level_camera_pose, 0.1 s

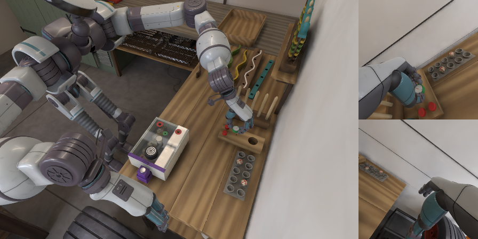R -115 597 171, -1 100 0, 90 1 -44, 119, tips 21 -14 152, 30 130 154, 6 130 155. L 249 775 575, 0 100 0, -89 0 46, 25, tips 22 -34 153, 33 -79 154, 9 -79 154. Base. Camera 880, -1 78 63, 100 2 0
R471649293499600500590501456119t500500500i500500500m500500500 L562694394500600500411500546025t500500500i500500500m500500500 B500500500

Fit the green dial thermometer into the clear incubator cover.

L551690391500600500413500548010t501488497i499506498m500506498
